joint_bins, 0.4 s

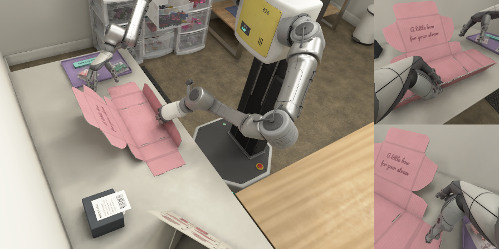R joints 54 61 -78 95 50 -25 69, 711 -238 76, -3 41 -91, 100 10 1, 103, tips 9 -10 133, 24 108 136, 6 112 135, -11 113 132. L joints 58 49 -94 117 13 -44 117, 546 26 56, -13 -47 -88, -99 12 9, 0, tips 17 -41 133, 25 -55 135, 7 -56 134, -11 -56 131. Torso joints 768. Base. Camera 1047 842 1095, -41 -52 -75, -86 50 11

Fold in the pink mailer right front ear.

169 108 68 95 241 167 25 195 130 139 129 128 120 128 128 117 128 128 117 128 126 125 128 121 127 132 127 1 128 128 128 128 128 128 128 128 128 128 128 128 127 128 128 128
